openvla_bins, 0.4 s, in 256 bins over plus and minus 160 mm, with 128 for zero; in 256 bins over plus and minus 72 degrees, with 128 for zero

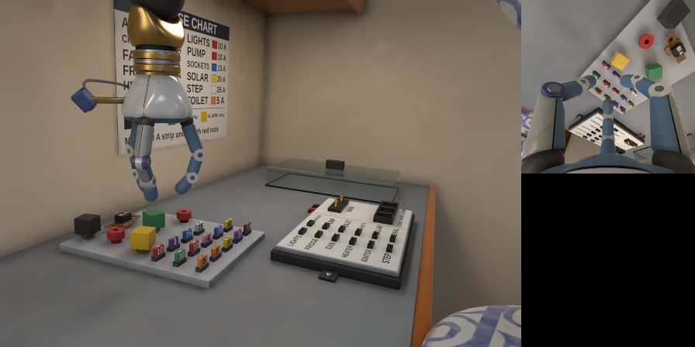R -140 16 534, -4 98 21, 12 -20 97, 42, tips 0 -29 146, 25 14 147, -25 14 147. Base. Camera 254, 5 -98 -21

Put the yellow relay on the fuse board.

103 143 146 128 128 128 75 128 128 128 128 128 128 128 128 128 128 128 128
